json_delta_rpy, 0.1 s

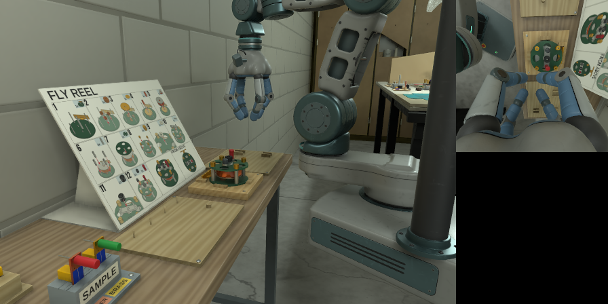R 419 104 195, 0 0 -100, 96 -27 0, 30, tips 0 -25 157, 25 0 157, 0 25 157, -24 0 157. Base. Camera -233 713 317, 75 -62 -25, -64 -77 -1

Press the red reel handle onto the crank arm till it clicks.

{"done": true}
